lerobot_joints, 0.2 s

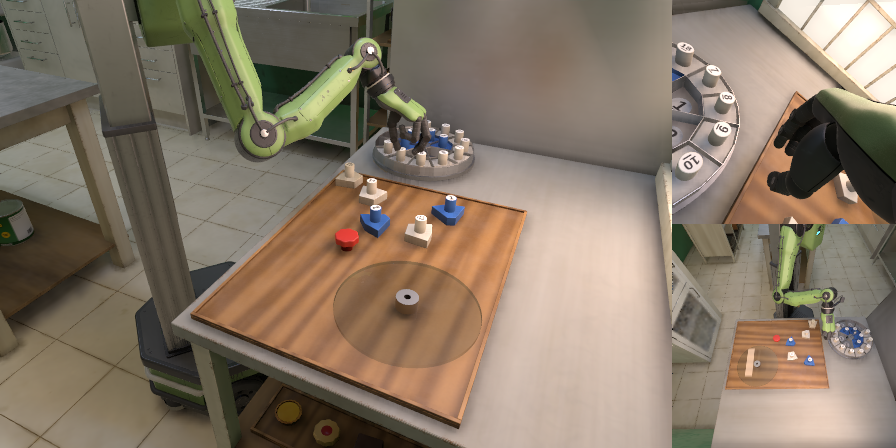R joints 4 30 119 -98 51, 458 -357 109, 0 -4 -100, 69 -72 3, 28, tips 15 26 124, 24 68 125, 7 68 126, -10 41 66. Torso joints 725. Base. Camera -99 -1208 568, 34 76 -56, 91 -41 -1
{"j1.pos": 3.9, "j2.pos": 30.3, "j3.pos": 119.2, "j4.pos": -97.9, "j5.pos": 50.7, "grip.pos": 29, "thumb_x.pos": 14.9, "thumb_y.pos": 25.5, "thumb_z.pos": 124.0, "index_x.pos": 24.1, "index_y.pos": 68.3, "index_z.pos": 125.4, "middle_x.pos": 6.5, "middle_y.pos": 68.0, "middle_z.pos": 125.7, "ring_x.pos": -9.9, "ring_y.pos": 40.5, "ring_z.pos": 65.6, "t1.pos": 724.5, "forward.pos": 0.0, "left.pos": 0.0, "turn_left.pos": 0.0}

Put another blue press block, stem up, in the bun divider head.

{"j1.pos": 3.7, "j2.pos": 30.5, "j3.pos": 119.3, "j4.pos": -97.8, "j5.pos": 50.9, "grip.pos": 29, "thumb_x.pos": 15.1, "thumb_y.pos": 26.1, "thumb_z.pos": 124.1, "index_x.pos": 24.0, "index_y.pos": 68.4, "index_z.pos": 125.4, "middle_x.pos": 6.5, "middle_y.pos": 67.4, "middle_z.pos": 125.6, "ring_x.pos": -9.9, "ring_y.pos": 40.3, "ring_z.pos": 65.0, "t1.pos": 724.5, "forward.pos": 0.0, "left.pos": 0.0, "turn_left.pos": -4.5}
